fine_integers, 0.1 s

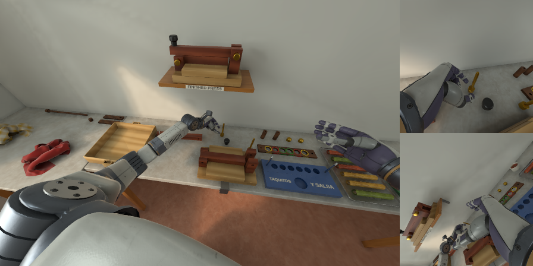R 521 -162 368, 26 96 -10, 92 -27 -27, 96, tips 15 -12 123, 21 106 124, 4 106 125, -13 107 122, -28 104 102. L 695 188 72, 21 -66 -72, -95 -31 0, 18, tips 15 -24 124, 16 -70 125, 6 -44 73, -10 -40 65, -22 -39 59. Base. Head 26 46. Camera 123 35 635, 63 30 -71, 43 -90 0
52089,-16224,36757,-15687,-8967,-11550,9600,1494,-1203,12307,2112,10564,12424,394,10632,12533,-1255,10668,12163,-2813,10436,10223,69547,18779,7175,20710,-15107,8356,1820,1535,-2354,12402,1566,-6967,12473,623,-4381,7317,-995,-4021,6526,-2164,-3905,5901,0,0,0,4487,7949

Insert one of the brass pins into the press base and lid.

52097,-16259,36779,-15678,-8974,-11556,9600,1492,-1200,12307,2112,10562,12425,393,10631,12533,-1256,10666,12164,-2813,10435,10223,71131,19565,5435,20501,-15047,8518,2614,1466,-1861,12417,1495,-7575,12488,610,-4385,7430,-1006,-3997,6585,-2097,-3899,5931,6,-19,1,4486,7949
